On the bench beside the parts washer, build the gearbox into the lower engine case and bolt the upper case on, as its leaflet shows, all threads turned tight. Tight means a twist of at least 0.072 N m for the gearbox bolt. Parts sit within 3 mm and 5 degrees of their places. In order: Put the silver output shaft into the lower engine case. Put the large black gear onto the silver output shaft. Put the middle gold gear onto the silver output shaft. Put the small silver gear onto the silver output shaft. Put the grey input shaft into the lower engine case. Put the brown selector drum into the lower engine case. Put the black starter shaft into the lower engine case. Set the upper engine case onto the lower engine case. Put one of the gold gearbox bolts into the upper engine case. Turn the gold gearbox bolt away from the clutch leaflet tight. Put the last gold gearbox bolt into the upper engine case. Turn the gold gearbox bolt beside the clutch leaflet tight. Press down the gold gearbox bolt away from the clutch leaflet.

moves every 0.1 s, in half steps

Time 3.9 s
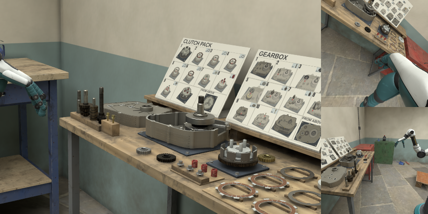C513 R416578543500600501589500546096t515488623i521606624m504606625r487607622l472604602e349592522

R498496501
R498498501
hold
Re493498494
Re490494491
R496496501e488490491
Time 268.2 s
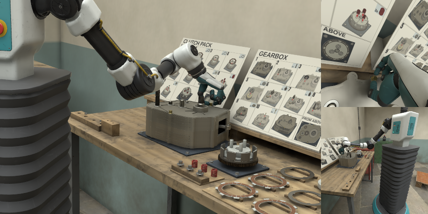C513 R554606693500600500599500514006t517532607i518561608m506544566r491541558l478540552e485571622

R500496502501374502500m500500506r499499504l500499503
R500496502501386502500m500500504r500500503l500500502
R500496502502400500500m500500503r500500502l501500502
R498494501502408500500m500500502r500500502
R498494501501412502500r500500502l501500502
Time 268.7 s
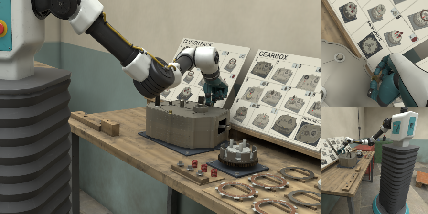C513 R554606693501600499546500589005t517532606i518562608m506543573r490540563l479539557e499564605

R500494500501416502500r500500502l500500502
R500496500501424502500r500500502
R498496501502450500500
R498494501
R496496499500496500500
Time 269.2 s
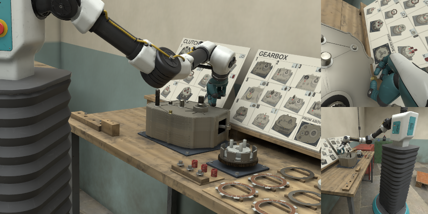C513 R554605694500600500496500600005t517532606i518562608m506543574r490540566l479539559e503557610

R497494497
hold
R499496498500498500500t500505500i500495500
R498496500500496500500
Ri500495500
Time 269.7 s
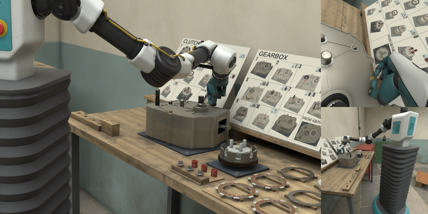C513 R554605693500600500494500600000t517535607i518558608m506543574r490540566l479539559e503556611

R496496499500506500500t500497500i500499500
R497498497500526500500t501504497i501494497m500500499r500500499l500500499
R497498497500554500500t502511493i503489493m500500497r500500497l501500498
R497496497500576500500t502515491i503486490m500500497l501501497
R495496497500586500500t502514492m500500497r500500497
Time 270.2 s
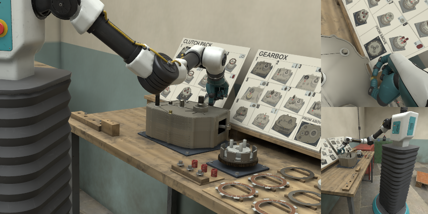C513 R554605693499600500533500594000t518536605i521557607m506543571r490540563l479539557e502560605

R494496499500588498500t502515492i500485490m500500497r500500497l501500498
R496496499500592498500i502484490m500500497r500500497l500500498
R496496499500604498500m500500497r500500497l500500498
R496498499498616500500m500500497r500500497l500500498
R496498501498624500500
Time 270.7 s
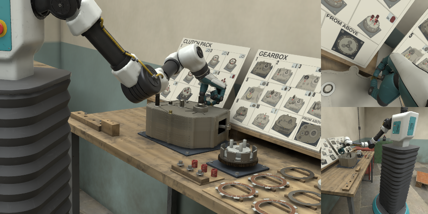C513 R554605693500600501590500543000t518536606i519556608m507543566r490540559l479540554e489570614

R498498501498626500500m500500497r500501498l500501498
R498498501498614500500
R497496503498598500500
R497496503498586500500m500501499r499501499l500501499
R498496501498558500500
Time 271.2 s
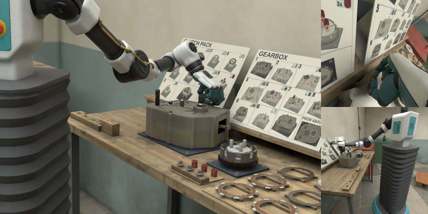C513 R553605692500600500585500447000t517536606i519556608m507544563r490541557l478541551e481562641

hold
R500496502m500501500r500502499
hold
hold
R498496501t502509495i502491495
R498496500502494500500t500501500i500499500r500499500
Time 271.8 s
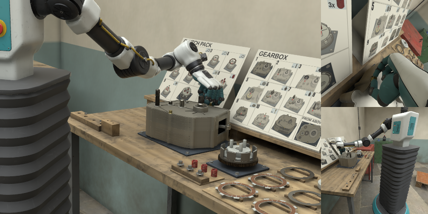C513 R553605692501600500582499443000t517536606i519556608m507545563r490543556l478541551e480559644

R498496500502466500500t500498500i500502500
R500498500500434502500t500496501i499504500
R500498498500412502500t500496501
R501496496500396500500t500498500
R499494498500382500500t501500499i500502499m500499504r500500503l501498502
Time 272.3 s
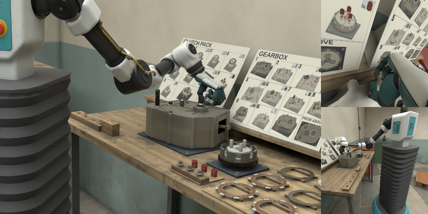C513 R554606693500600500600500496006t516531607i518560608m507545563r490542556l478541551e483569627

R498496500500374500500
R498494500502376500500i500501500m500499505r500500503l501498502
R498496501502388500500m500499505r500500503l500500504
R500494502501400502500m500500505r500500504l500500504
R499496504501408502500m500500504l500499503
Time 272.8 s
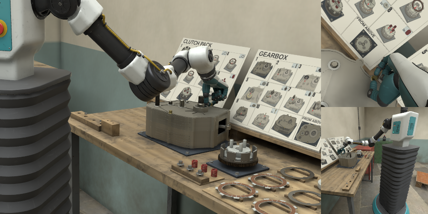C513 R554606693501600499563500578006t517532606i518562608m507543570r490542561l479539555e497565606

R500494502501414502500l500500502
R498494501502416500500m500500502r500500502l500500502
R498494500502426500500
R498494500502456500500l500500502
R498494500501484502500r500499501
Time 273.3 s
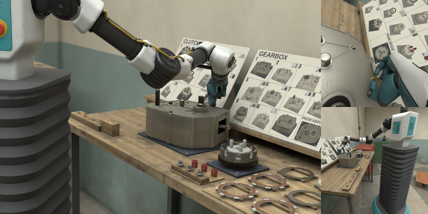C513 R554606693500600500498500600006t517532606i518562608m507543574r490542564l478539559e503557610

R496496499
Rr500499501
Rl501500500
hold
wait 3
R499496498500508500500t500505500i500495500
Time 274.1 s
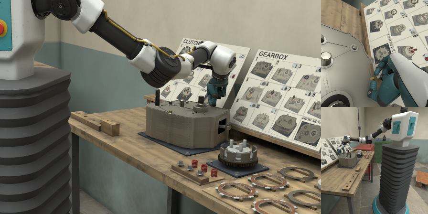C513 R554606693499600500496500600006t517532606i518562608m507543574r490540566l479539560e503557610

R499496498500516500500
R498496500500518498500i501495500
R496496499500522498500t500498499i500499499
R496498499500542500500t501505497i501494496m500500499r500500499l500500498
R497498497500566500500t502512493i503488492m500500497r500500497l500500497
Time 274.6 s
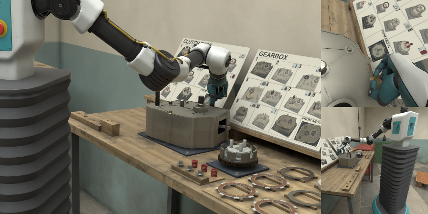C513 R554606693500600500517500599001t517535606i518558608m507543574r490540565l479539559e502559606

R497496497500580500500t502515492i503485490l501500497
R492496498500590500500m500500497r500500497l501501497
R492498498500596500500t503515491i498484490m500500497r500500497
R496498499499604498500m500500497r500500497l500500498
R496498499498612500500m500500497r500500497l500500498
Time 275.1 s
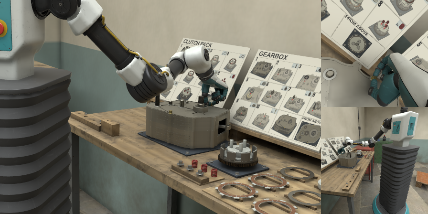C513 R554606693500600501582500557000t518535606i518557608m507544568r490540561l479540555e492569610

R496498501498618500500
R496498501498620500500m500500497r500501497l500501498
R495498503498610500500
R497496503498600500500t503516491m500500497l500501498
R497496503498586500500m500501498r499501499
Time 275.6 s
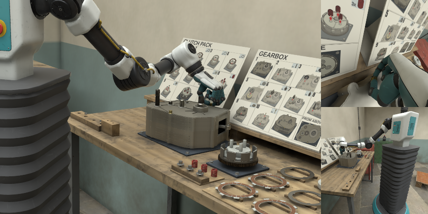C513 R554606692500600501596500472000t517535606i518557608m507544565r491541557l479540552e481565636

R497496503498554500500
R499496504500522502500
Rr500501499l500501500
hold
hold
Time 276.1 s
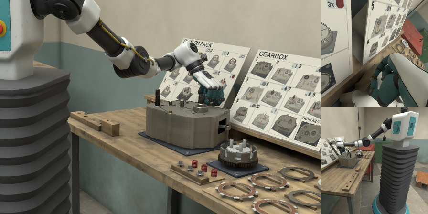C513 R553606692501600500582500443001t517535606i518557608m507545563r490542556l478542551e481559644

R498496501t502508496i502492495
R498496501500494500500t499500500i500499500
R498496500500466502500t500498500i500502500l500499500
R500498500500434502500t500496501i499504500
R499498498500412502500
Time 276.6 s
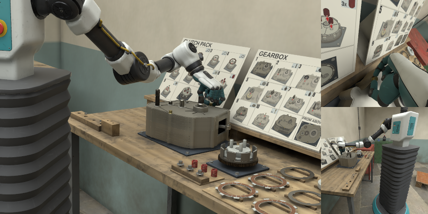C513 R554606693500600500593500463004t516533606i518559608m507545563r490543556l478541551e481564638

R499496496500396500500
R501496496502382500500t501501500i500502500m500499505r500498504l501499502
R500496498502374500500i500501499m500498507r500499504l501499505
R500494502500376500500m500499507r500499507
R497494503500388500500m500500505r500499505
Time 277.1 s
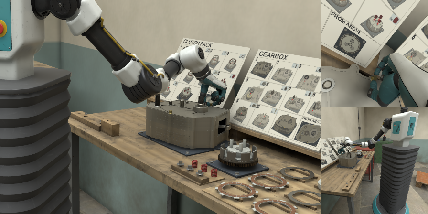C513 R554606693500600499582500557005t517532607i518562608m507543570r490541561l478540555e492569611

R497496503501400502500m500501504r500499505l500500502
R498496501501408502500r500500502
R500496500501414502500r500500502l500500502
R500494500502416500500
R498494501502428500500
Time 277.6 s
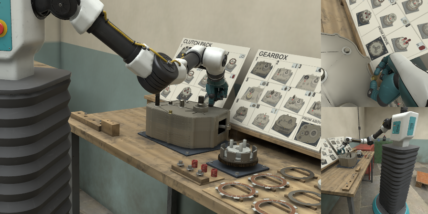C513 R554606693500600499522501597005t517532607i518562608m507544574r490540566l478540558e502559607

R498494501502456500500l501500501
hold
hold
Rl500499501
Rt500502500i500498500
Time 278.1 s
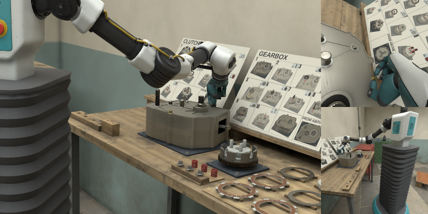C513 R554606693500600500496500600005t517532607i518562608m507544574r490540566l479540559e503557610

R497494497500502500500t500505500i500495500
R497494497500506500500t500504500
R496494499500510500500t500501500i500495500
R496496499500514500500t500499499i500498499
R496496499500534500500t501506495i501493495m500500499r500500498l500500498
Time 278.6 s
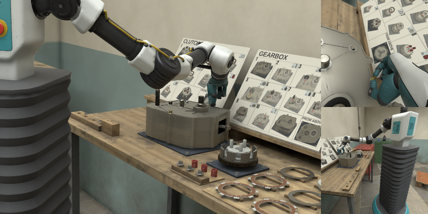C513 R554605693500600500502500600002t517534607i518558609m507544574r490540566l479539560e503558609

R497498497500558500500t502513492i503488492m500500497r500500497l501500497
R497496497500576500500t502516490i503485490r500500497
R495496497500584500500m500500497r500500497l501501497
R492496498500592498500t503516491i499484490m500500497r500500497
R494496499500598498500m500500497r500500497l500500498
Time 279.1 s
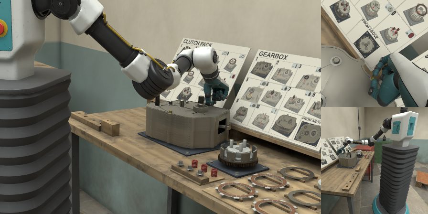C513 R554606693500600500561500579000t517536606i520558608m507544569r490540561l479540555e497566606

R494496499500610500500m500500497r500500497l500500498
R496496499498618500500
R496496501498622500500i503484489m500500497r500501497l500501498
R496496501498620500500
R497496503498606500500
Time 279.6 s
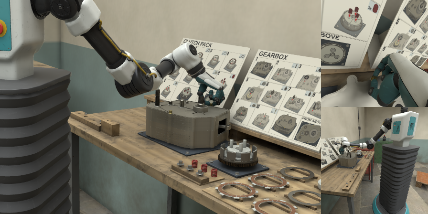C513 R554606692500600501600500501000t517536606i519557608m507544565r490540558l479540553e483569628

R497496503498594500500m500501498r499501499l500501499
R498496501498574500500
R500496502498540500500
Rt504516491r500502499
hold
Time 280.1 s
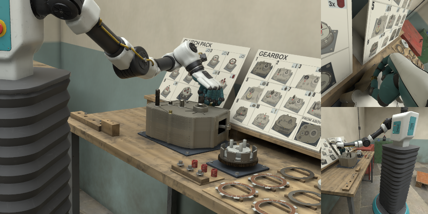C513 R553606692501600500582499443000t516536606i518557608m507545563r490542556l478541551e480559644

R500496502501500502500
hold
hold
R500496502t503513493i503487491
R498496500500494500500t501505498i501495497
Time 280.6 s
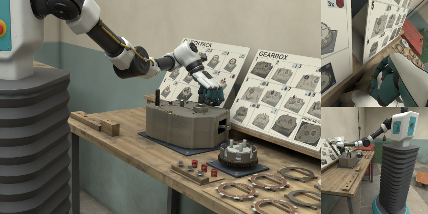C513 R553606692501600500582500443000t517536606i518557608m507545563r490543556l478541551e480559644

R500496500500464500500t500499500i500501500
R500496500500434502500t500497500i500503500
R500496498500412502500t500496501i499503500
R501496496500396502500
R499496496500380502500t500499500i500501500
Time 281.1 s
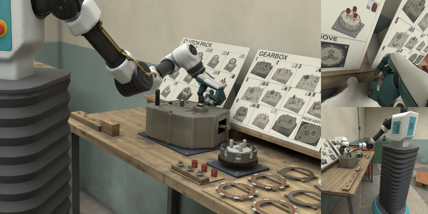C513 R554606693500600500600500496006t516531607i518561608m507545563r490543556l478541551e483569627

R498496500500374500500t500500499
R498496501500374500500t500501499i500502500m500500501r500499501l500500501
R498494501502386500500t501501500i500501500m500499505r500498504
R498494501502398500500m500498507r500499503l501498505
R498494501502408500500m500499507r500499506l500499503
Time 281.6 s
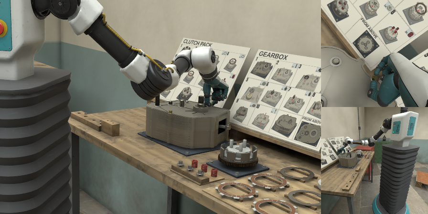C513 R554606693500600500557500582006t517532606i518562608m507543568r490541559l478541553e497565605

R498496501501412502500m499500506r500499505l501497504
R498494501501416502500r500500503l501498503
R498494501502426500500r500500502
R498494501502454500500m500500501r500500502l500500501
Rl500501501
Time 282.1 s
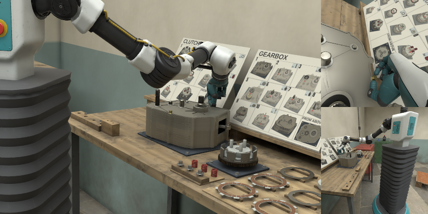C513 R554606693500600500496500600005t517532606i518562608m506543574r490540565l479538558e503557610

hold
Rr500500501l500501501
Rt500502500i500497500
R499496498500496500500t500505500i500494500
R498494500500490500500
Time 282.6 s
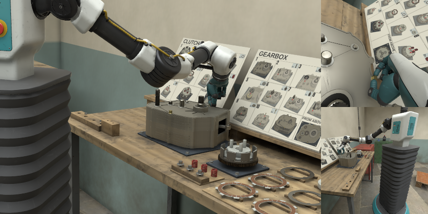C513 R554606693499600500495500600002t517534606i518559609m506543574r490541566l478539559e503556611

R496494501500494498500i501494499
R496496499500506498500t500502498i501495497
R497496497500532500500t501509494i502490493m500500498r500500497l501500498
R497496497500558500500t502515490i503485489m500500497
R497496497500576500500t503516490i504484489m500500497r500500497l501500497
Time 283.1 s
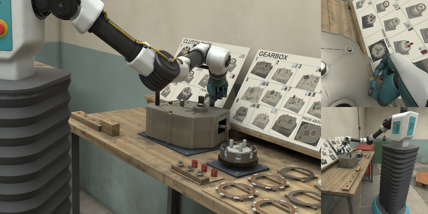C513 R554606693500600500519500598001t517534607i519558609m506543571r490540564l479539557e502559607

R495496497500582500500t503518490i504483489m500500497r500500497
R495496497500588500500m500500497r500500497l501500498
R494496499500592498500m500500497r500500497l500500498
R496496499500604498500t503517489m500500497r500500497l500500498
R496496499500616500500
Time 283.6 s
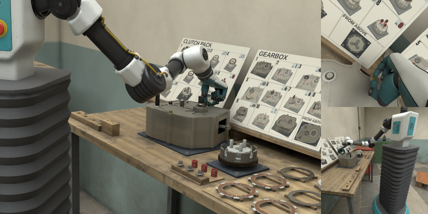C513 R554606693500600501579500562001t517535607i518558609m506543567r490540560l479539554e493569609

R496496501498626500500m500500497r500501497l500501498
R496496501498626500500
R495496503498616500500
R497496503498600500500m500501499r499501499l500501499
R497496503498586500500
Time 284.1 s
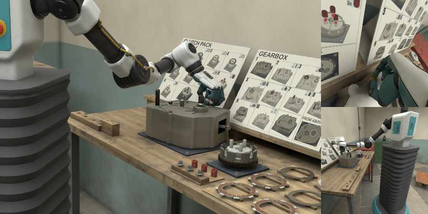C513 R553606692500600500591500459001t516534607i518557609m506544564r490542557l478541552e481565636

R497496503498556500500
Rt504518489m500501499r500501499l500501499
R500496502500504500500
hold
hold
R498496501t503511494i502490494
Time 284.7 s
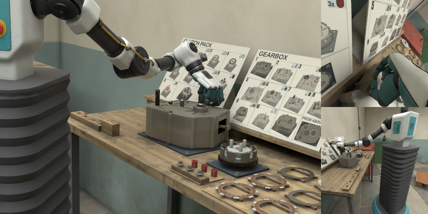C513 R553606692501600500582499443002t516534607i518557609m506545563r490543556l478542551e480559644

R498496500500494502500t500501500i500499500
R498496500500466502500t500498500i500502500
R500496500500434502500t500496500i500504500
R499496498500412500500t500496500
R499496496500394500500t500499500i499504500m500500501r500500501l500499501
